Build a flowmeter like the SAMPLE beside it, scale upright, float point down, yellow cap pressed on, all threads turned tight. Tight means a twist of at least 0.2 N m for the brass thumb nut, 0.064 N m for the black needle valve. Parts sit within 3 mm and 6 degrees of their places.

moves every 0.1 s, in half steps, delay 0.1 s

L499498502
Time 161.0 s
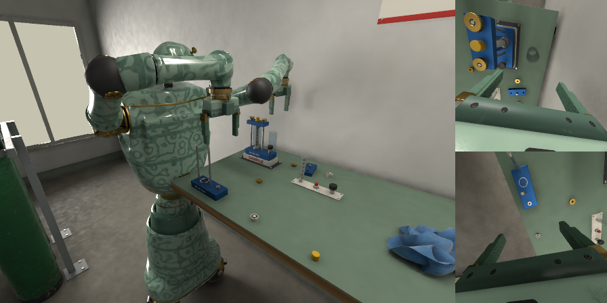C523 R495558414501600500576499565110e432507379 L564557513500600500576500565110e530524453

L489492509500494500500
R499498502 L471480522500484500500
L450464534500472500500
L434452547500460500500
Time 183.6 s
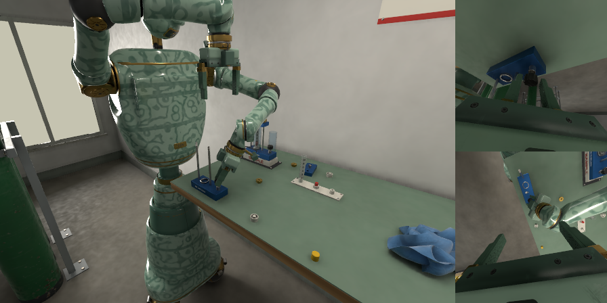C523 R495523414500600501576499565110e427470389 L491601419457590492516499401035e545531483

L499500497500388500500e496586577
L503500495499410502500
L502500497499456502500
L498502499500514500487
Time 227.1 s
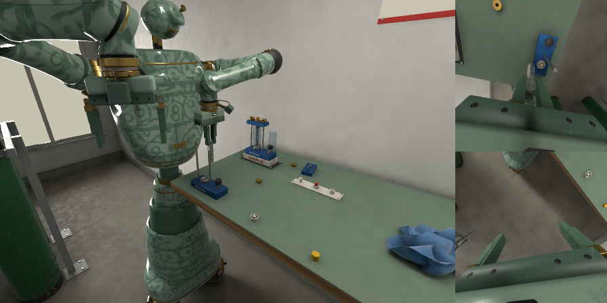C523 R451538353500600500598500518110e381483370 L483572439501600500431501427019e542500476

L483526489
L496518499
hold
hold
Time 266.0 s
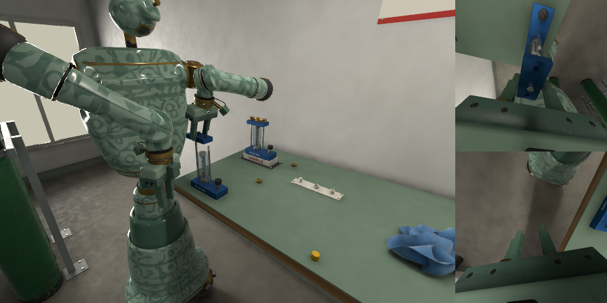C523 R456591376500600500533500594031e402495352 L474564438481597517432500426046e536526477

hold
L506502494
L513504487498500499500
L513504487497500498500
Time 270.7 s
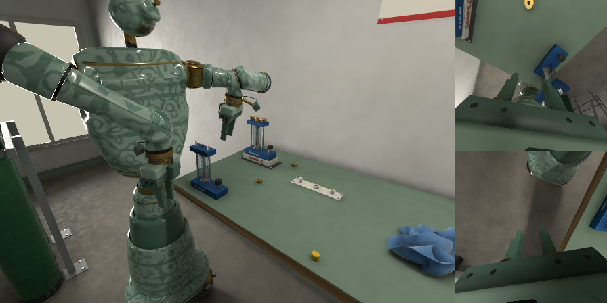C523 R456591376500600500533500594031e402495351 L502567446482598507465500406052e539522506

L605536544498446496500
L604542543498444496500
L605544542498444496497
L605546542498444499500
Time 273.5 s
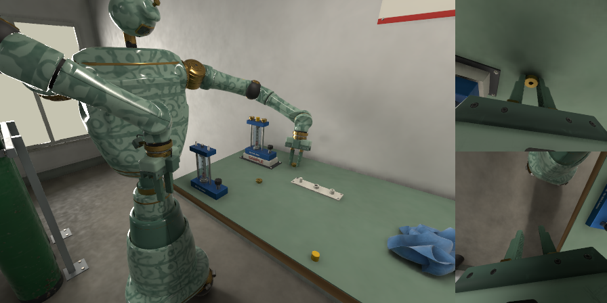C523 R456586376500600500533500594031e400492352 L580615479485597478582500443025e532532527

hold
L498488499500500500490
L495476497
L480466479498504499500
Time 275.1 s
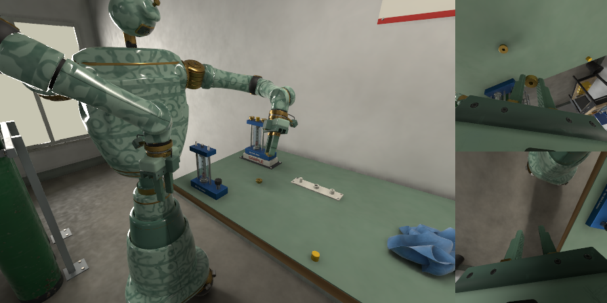C523 R456586376500600500533500594031e400492352 L537578428477589461522466409024e535526522

L425442414479534488500
L427440412479534488500e512498428
L427440412479534488500
L425442414480532487500
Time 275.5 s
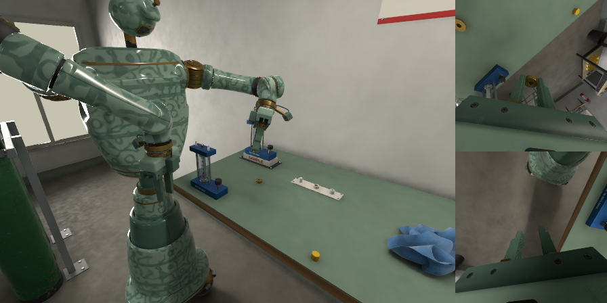C523 R456586376500600500533500594031e400492352 L521565409474585454494451413024e538527508

L428444418482528488500
L439452430487516494500
L454464447
L475478473
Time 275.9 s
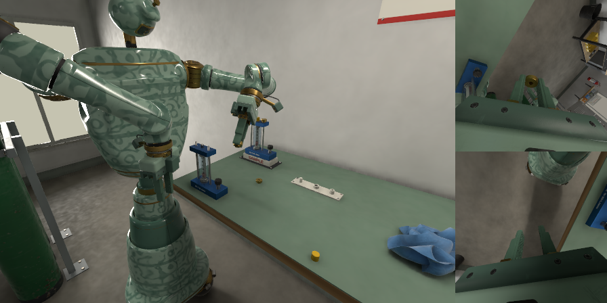C523 R456586376500600500533500594031e400492352 L507554392472582450476444421024e538525490

L493492493500500500500
hold
hold
B500500501
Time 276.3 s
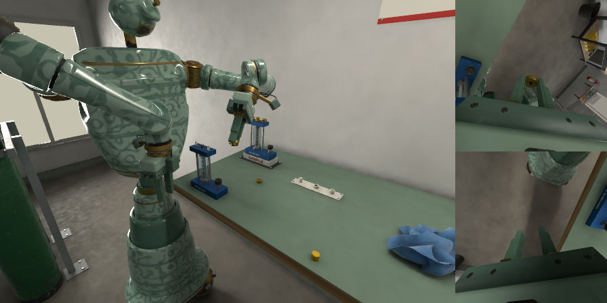C523 R456586376500600500533500594031e400492352 L505552389472582450476444421024e538524485

B500500507
B500500518
B500500532
B499501544
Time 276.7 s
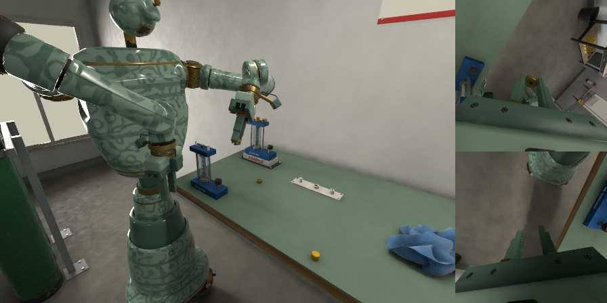C523 R459586377500600500529500596031e403492352 L508552393474582449479444420024e537524488

B499501554
B499500562
B499500568
B499501572
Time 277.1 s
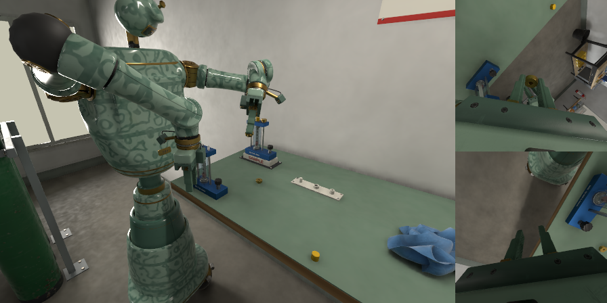C523 R474586388500600500512500599031e422492353 L519552412483582445494444418024e532524509

B499501574
B499500572
B500500568
B500501562
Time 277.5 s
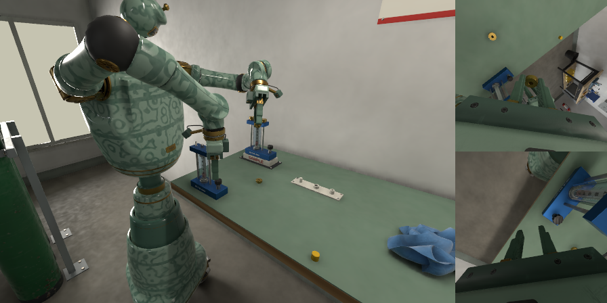C523 R491586406500600500489500599031e448492359 L529552439496582443512444418024e520524537

B499501554
B499500543
B500500531
B500500519
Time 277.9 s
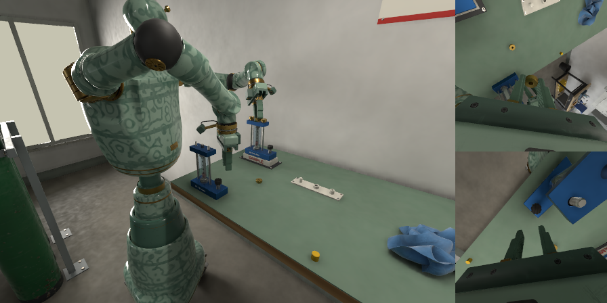C523 R499586420500600500474500597031e466492368 L532552459505582443525444421024e507524555

hold
hold
hold
hold
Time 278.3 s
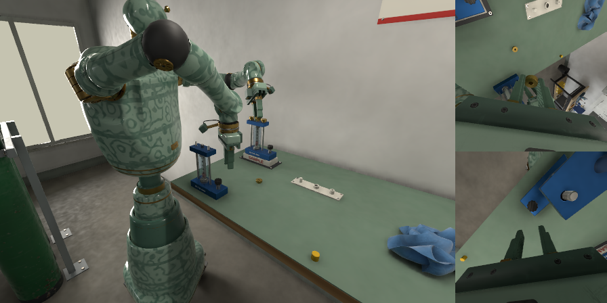C523 R501586421500600500472500596031e469492370 L533552461506582443526444422024e504524558

hold
R502502475500506500500 L471500490505498503500
R508504445500516500500 L440502479510498509500
R511506419500526500500 L410500469518498517500
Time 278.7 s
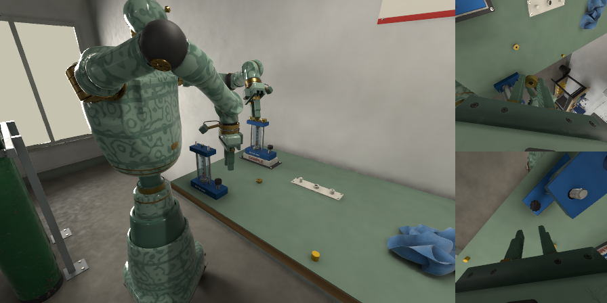C523 R501586418500600500476500597031e468492368 L528552460505583445528446421024e505524557

R515510402500534500500 L392498463524496521500
R518510394500536500500e456526439 L386500462529494522500
R518510391498538499500e454528443 L383502462529494522500
R518510391498538499500e456530451 L381506461529492522500
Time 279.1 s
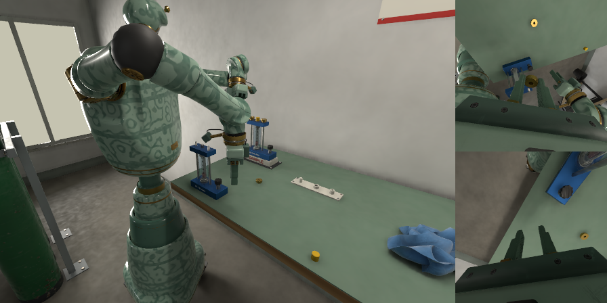C523 R505588396500600501501499600031e460495357 L505553451494592461539466414024e510521545

R516510397498534499500e462530460 L383510462530492520500
R514508415500524500500e473524472 L385516463530494520500
R511506437500514500500e486514486 L393524466527494518500
R505502467 L415528472518494512500
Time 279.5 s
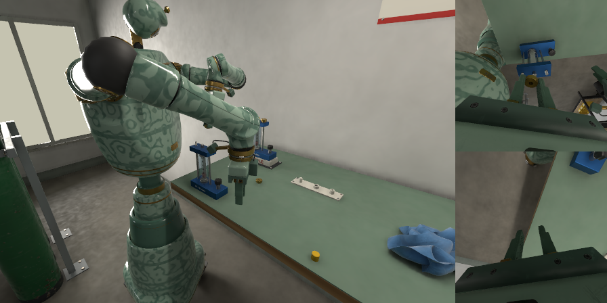C523 R508591375500600501523499597031e452501348 L479556442481596482547493412024e512519523

R503496492 L440528479508498506500
L465530491
L488526499
L500514500
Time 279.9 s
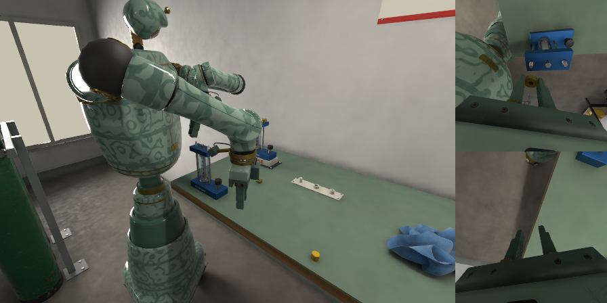C523 R509591372500600500525500597031e451502347 L468563439478597488549500413024e510524510

L500504500
hold
hold
L504502508
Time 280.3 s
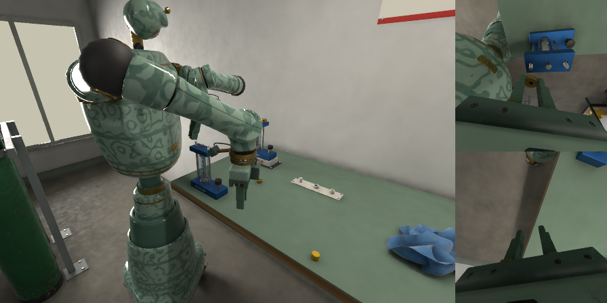C523 R509591372500600500525500597031e451502347 L468564438478597487549500413024e510525510

L508506513
L510506514502498501500
L508506510
L504508505501500498500
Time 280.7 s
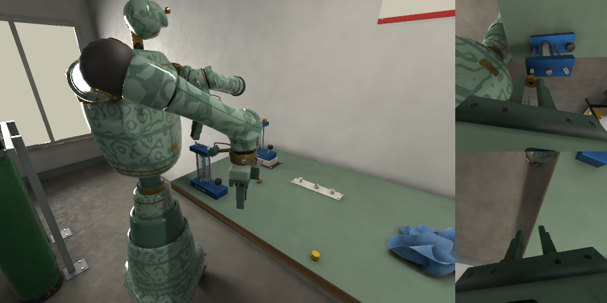C523 R509591373500600500525500597031e451502347 L470566441477597488550500413024e511526513

L501508503
L499506502
L500508500
L500510500
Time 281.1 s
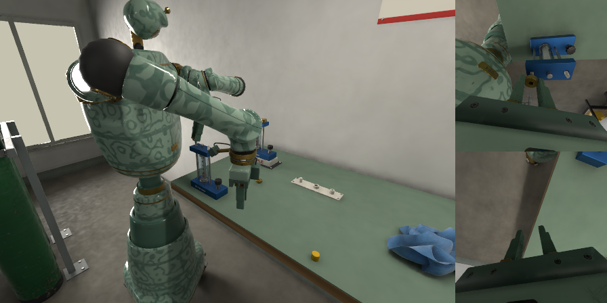C523 R509591373500600500525500597031e451502347 L471568441478597488549500413024e511526514

L500512500
L500514500500500500500
L499510502500508500500
L499504502500544500500
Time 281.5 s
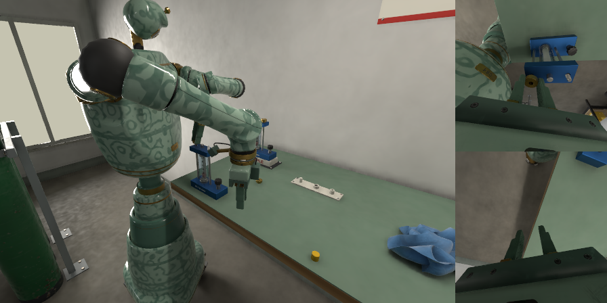C523 R509591373500600500525500597031e451502347 L471570441477597488548500412024e510528514

L500498500500584500500
L502500501500602500500
L502500501500604500500
L502500501498604499500
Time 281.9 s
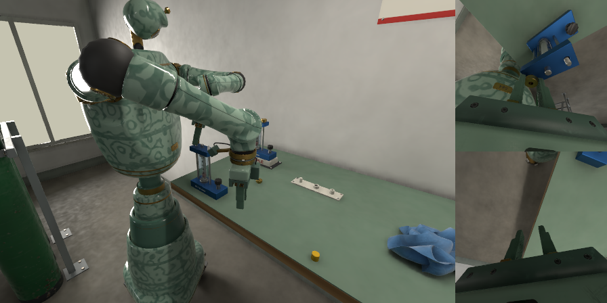C523 R509591373500600500525500597031e451502347 L470570442475597505488502401024e510521508

L503502499498606499500
L503502499500606500500
L501502498498604499500
L501502498498604499500
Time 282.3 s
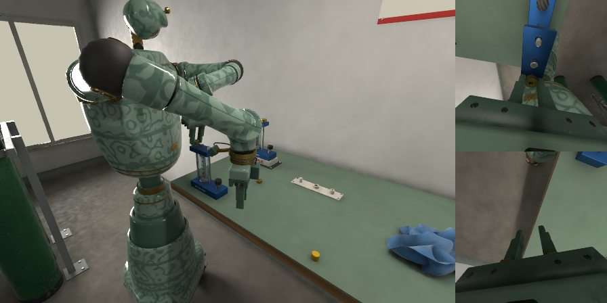C523 R509591373500600500525500597031e451502347 L471570442486596523420503440024e507508496

L501502498497606501500
L501502498497606501500e478466471
L499502497499606502500
L499504497499606502500
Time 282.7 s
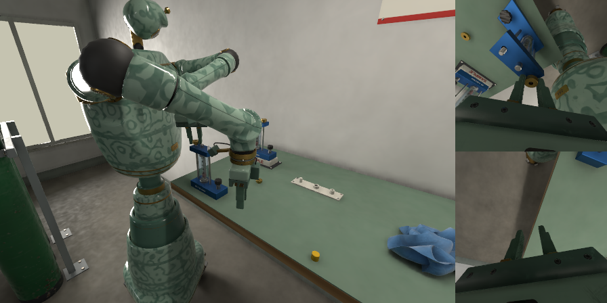C523 R509591373500600500525500597031e451502347 L471570442508596527401503517024e502498488

L499504497499598502500
L497504498499560502500
L497504498499522502500
hold
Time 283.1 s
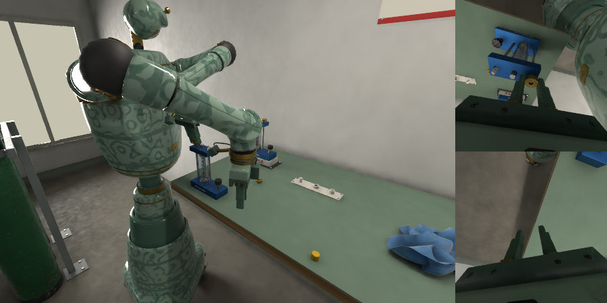C523 R509591373500600500525500597031e451502347 L471570441521596520426503567024e498491486

hold
L498504499499500502510
L498504499499500502506
hold
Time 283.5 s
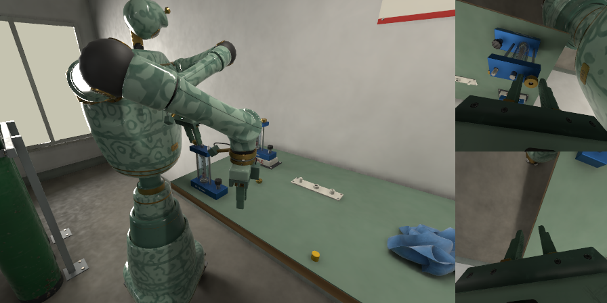C523 R509591373500600500525500597031e451502347 L471571441521596519427502568034e498491486

hold
L497498501497500501500
L497498501489498509500
L497500501479498520500
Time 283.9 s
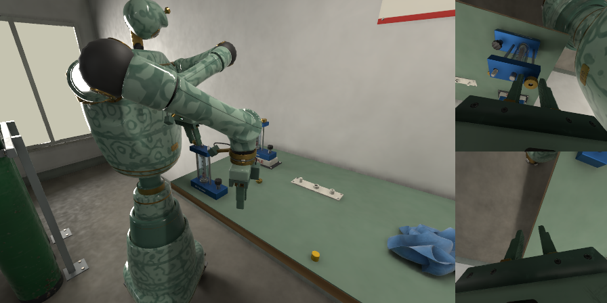C523 R509591372500600500525500597031e451502347 L471571441520596517427503568030e499492486

L499500502476500525500
L499498502476500525500
L499498502486498514500
hold
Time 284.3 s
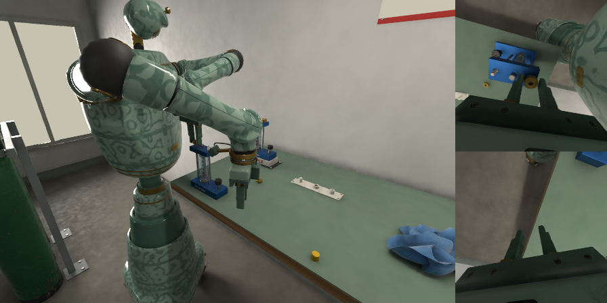C523 R509591373500600500525500597031e451502347 L471571441503600501426501567030e507498499

L498500499500500500500
L498500499
L500500500500494500500
L500498500500454500500
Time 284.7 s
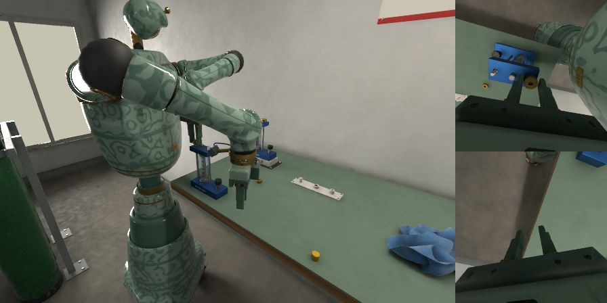C523 R509591372500600500525500597031e451502347 L471571441502600500425501566030e507499501

L500498500500412500500e505526503
L500500500500394500500
L499500502500392500500
L499498502501392498500
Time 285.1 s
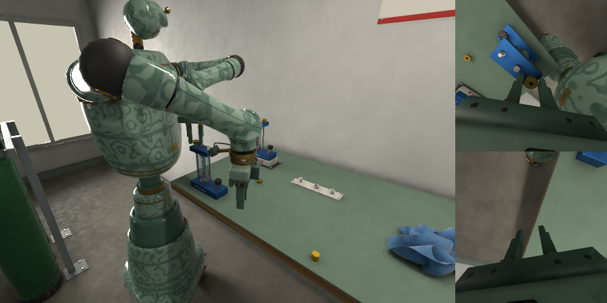C523 R509591373500600500525500597031e451502347 L471571441501600500400501507030e508504501

L499500502501392498500
L498500499499390497500e503536502
L498500499498390499500
L500500500500392500500
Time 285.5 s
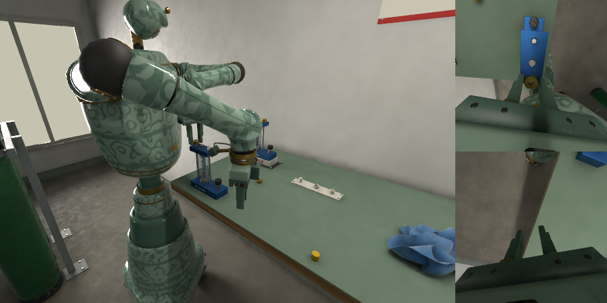C523 R509591373500600500525500597031e451502347 L471571441502600500428501430030e509510502

L500500500500392500500
L500500500501392498500
L499498502501392498500
L497498501500392500500e496540499
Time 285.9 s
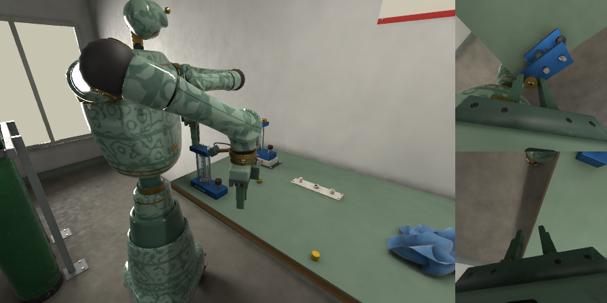C523 R509591373500600500525500597031e451502347 L471571441502600500504500400030e509517502

L498500499500392500500
L500500500500392500500
L500500500500392500500
L500500500501392498500
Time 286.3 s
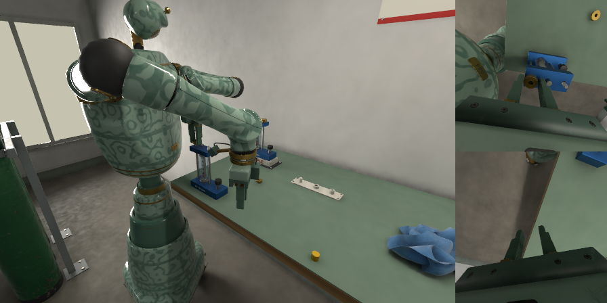C523 R509591373500600500525500597031e451502347 L471571441502600500577499436030e508526502

L499500502501400498500
L499500502500438500500
L500500500500486500488
L500500500500544500500
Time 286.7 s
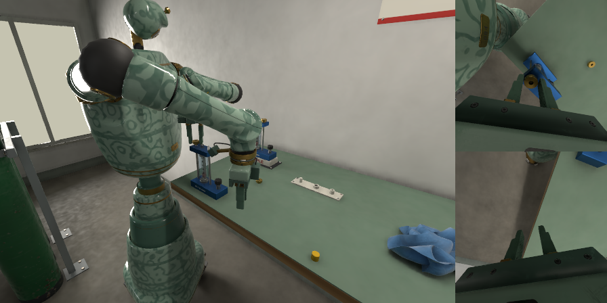C523 R509591373500600500525500597031e451502347 L471571441502600500599498489030e506532502

L500500500500588500500e506476502
L500500500500606500500
L502502501500610500500
L502502501500612500490
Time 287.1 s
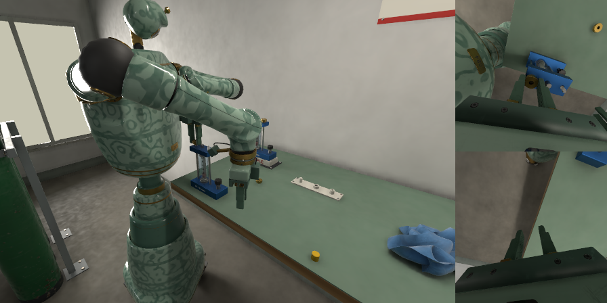C523 R509591373500600500525500597031e451502347 L471571441502600500573499431025e507528502

L502502501500612500500
L502502501500610500500
L500502500500610500500
L500502500500610500500
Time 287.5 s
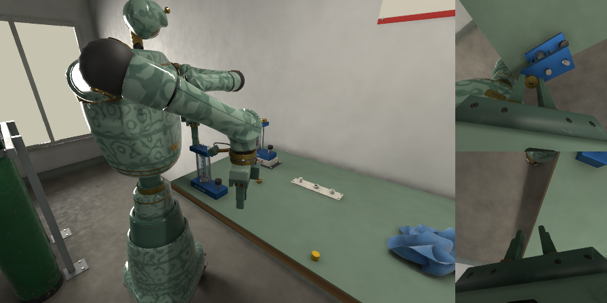C523 R509591373500600500525500597031e451502347 L471571441502600500498500400024e509519502

L500502500500612500500e501470498
L500502500500612500500
L500502500500610500500
L501502498500610500500
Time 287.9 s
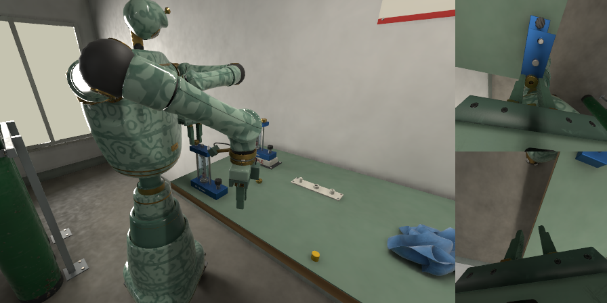C523 R509591373500600500525500597031e451502347 L471571441502600500424502435024e509511502

L498502499499610502500
L498502499499610502500
L498502499499610502500
L498502499499610502500
